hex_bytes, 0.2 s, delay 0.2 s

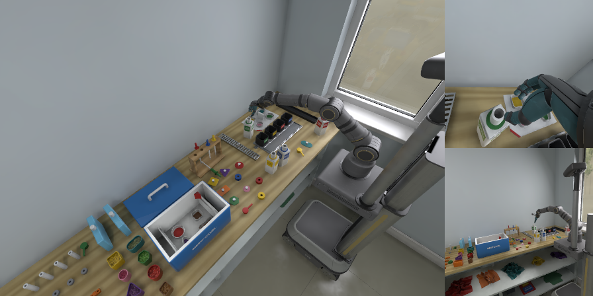R 127 877 1093, -34 94 -3, -8 0 100, 38, tips 13 14 105, 20 64 106, 5 65 105. Base. Camera 1059, -5 74 67, 100 6 0

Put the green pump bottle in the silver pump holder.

8047D88C180080080085F800800800800800800800800800800800800
